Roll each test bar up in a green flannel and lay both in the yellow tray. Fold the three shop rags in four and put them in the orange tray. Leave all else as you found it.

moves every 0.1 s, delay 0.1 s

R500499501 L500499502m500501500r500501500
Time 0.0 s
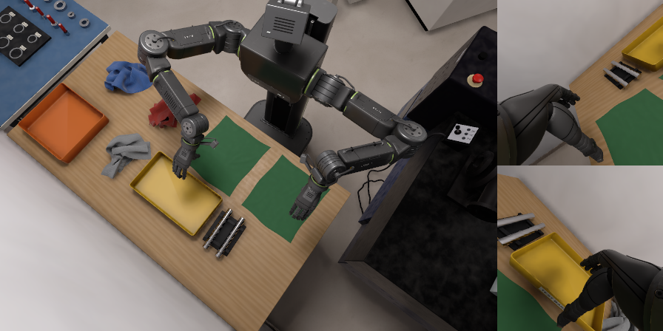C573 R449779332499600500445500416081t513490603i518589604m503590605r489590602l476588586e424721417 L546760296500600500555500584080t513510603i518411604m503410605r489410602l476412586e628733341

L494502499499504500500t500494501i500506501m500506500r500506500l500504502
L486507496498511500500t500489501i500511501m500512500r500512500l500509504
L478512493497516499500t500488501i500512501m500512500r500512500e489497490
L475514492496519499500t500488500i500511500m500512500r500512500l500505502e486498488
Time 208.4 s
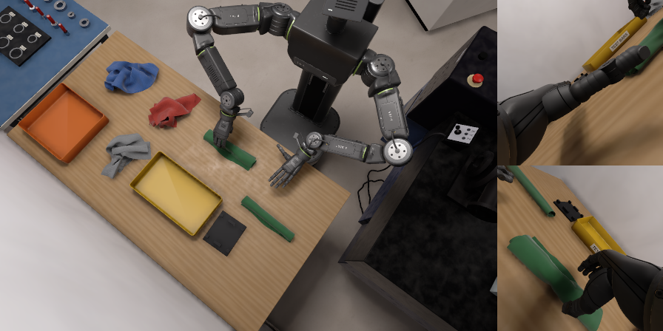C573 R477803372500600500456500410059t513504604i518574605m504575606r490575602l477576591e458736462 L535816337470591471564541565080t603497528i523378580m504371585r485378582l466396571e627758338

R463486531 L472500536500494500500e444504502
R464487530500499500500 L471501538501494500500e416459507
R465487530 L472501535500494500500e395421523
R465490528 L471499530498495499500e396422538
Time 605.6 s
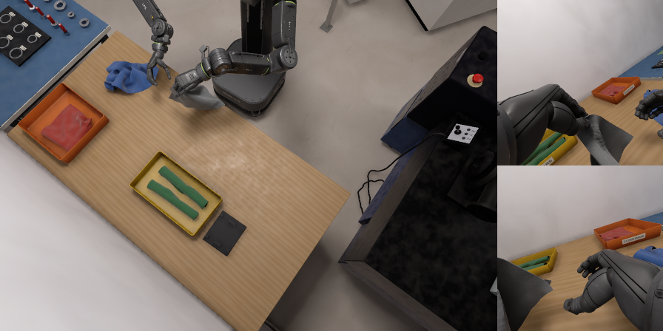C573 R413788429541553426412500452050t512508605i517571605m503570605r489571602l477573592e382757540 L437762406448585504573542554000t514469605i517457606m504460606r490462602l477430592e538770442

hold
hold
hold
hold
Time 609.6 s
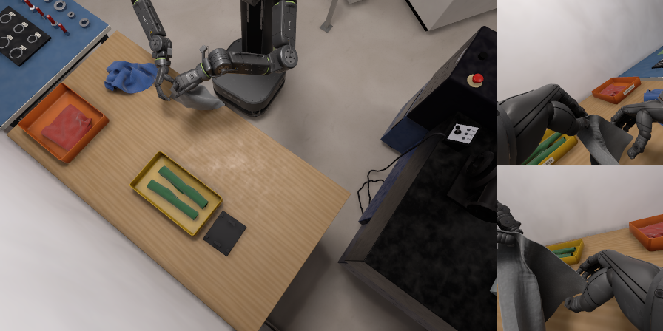C573 R425790413560553440429500429040t513512605i517566606m503564605r489564602l477566592e390754526 L437762406448585504572542554000t514469605i517457606m504460606r490462602l477430592e538770442

Rt500504500i500494500m500495500r500495500l500495500
Rt500504500i500494500m500495500r500495500l500495500
Rt500505500i500494500m500495500r500495500l500495500
Rt500505500i500494500m500495500r500495500l500495500
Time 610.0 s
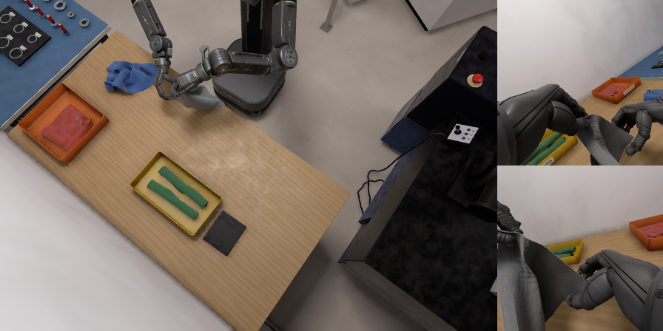C573 R425790413560553440429500429029t513517605i517558606m503558605r489558602l477560592e390754526 L437762406448585504572542554000t514469605i517457606m504460606r490462602l477430592e538770442

Rt500506500i500494500m500495500r500495500l500495500
Rt500506500i501494500m500495500r500495500l500495500
Rt500506500i501494500m500495500r500495500l500495500
Rt500506500i500494500m500495500r500495500l500495500
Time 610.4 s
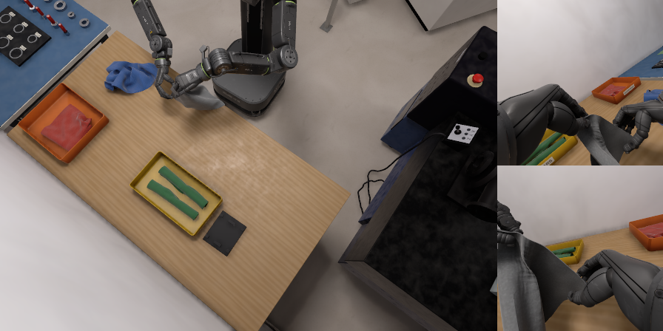C573 R425790413560553440429500429015t513523605i518551606m503552605r489552602l477554592e390754526 L437762406448585504572542554000t514469605i517457606m504460606r490462602l477430592e538770442

Rt500506500i500494500m500495500r500495500l500495500
Rt500506500i500493500m500495500r500495500l500495500
Rt500506500i500493499m500495500r500495500l500495500
Rt500506500i500493498m500495500r500495500l500495500
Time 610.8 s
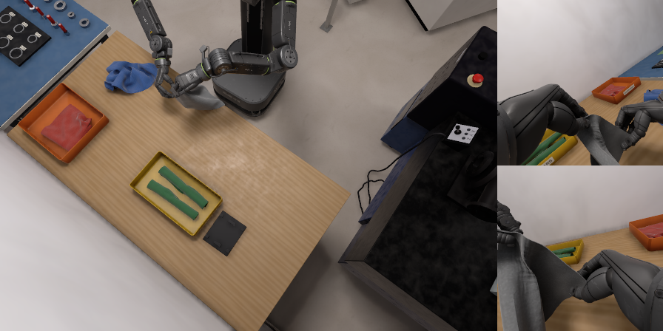C573 R425790413560553440429500429003t513530605i518545606m503546605r489547602l477549592e390754526 L437762406448585504572542554000t514469605i517457606m504460606r490462602l477430592e538770442

Rt500506499i500494498m500495500r500495500l500495500
Rt500508499m500494499r500495500l500494500
Rr500495500l500495500
Rt502518494i498492497m501496498
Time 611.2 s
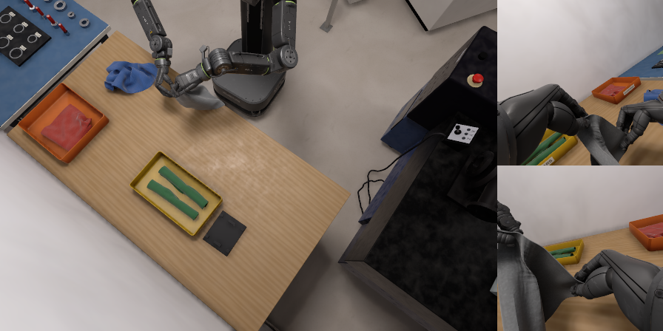C573 R425790413560553440429500429000t512531606i519543606m503541606r489541602l477542592e390754526 L437762406448585504573542554000t514469605i517457606m504460606r490462602l477430592e538770442

Rt504532484i497484492m501492495
Rt506542473i496477487m502488492
Rm502488493
Rt507539475
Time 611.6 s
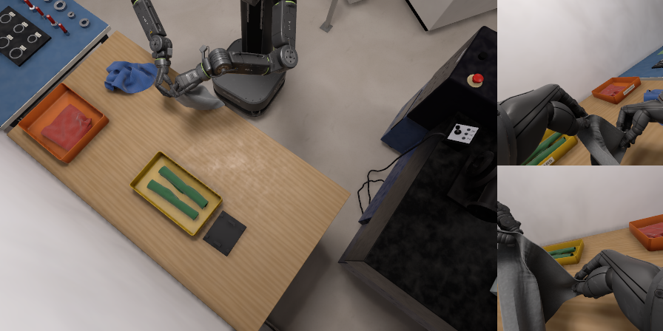C573 R425790413560553440429500429000t512535605i518543606m503541605r489538602l477540592e390754526 L437762406448585504573542554000t514469605i517457606m504460606r490462602l477430592e538770442

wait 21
R498493504500500502500 L500494503
R495487506500499504500 L499490506500499500500
R493481509500498506500 L498485508
R492478511500497507500 L497483509499499500500
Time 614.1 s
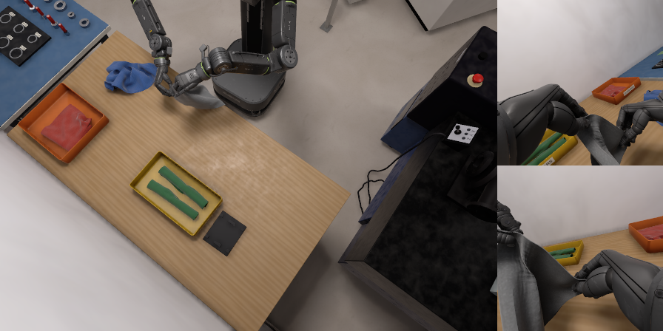C573 R424787414559555440430498429000t512535605i518543606m503541605r489538602l477540592e389750527 L437760407447585503572542555000t514469605i517457606m504460606r490462602l477430592e538769442

R490476512499497508500 L497482509499499500500
R490474512499497508500e495471510 L497480510
R489472513500497508500e496468511 L497479511500498501500
R489469514500496509500e497466512 L497478512
